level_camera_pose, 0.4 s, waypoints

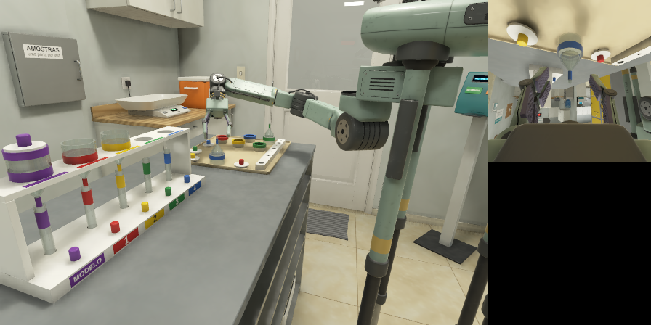R -97 232 1035, 4 67 -74, 100 0 6, 70. Base. Camera 343, 1 32 95, 100 -2 0
R476558509504567426600500506070 B500500500

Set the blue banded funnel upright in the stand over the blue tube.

R476577500504567426600500506070
